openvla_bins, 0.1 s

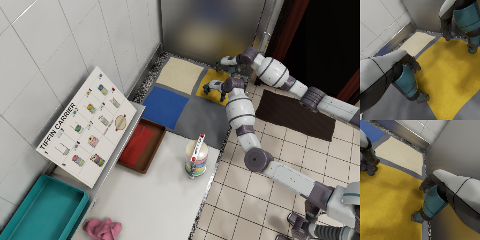R 298 -308 1911, 0 51 86, -78 -54 32, 85, tips 22 5 153, 29 110 155, 6 111 154. L 221 -156 1823, 0 51 86, 76 56 -33, 85, tips 22 -5 154, 30 -110 155, 6 -111 155. Base. Camera 1519, 0 -51 -86

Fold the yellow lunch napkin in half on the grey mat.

128 128 129 128 128 128 182 128 128 128 128 128 128 128 128 128 128 128 129 129 128 127 182 128 128 128 128 128 128 128 128 128 128 128 128
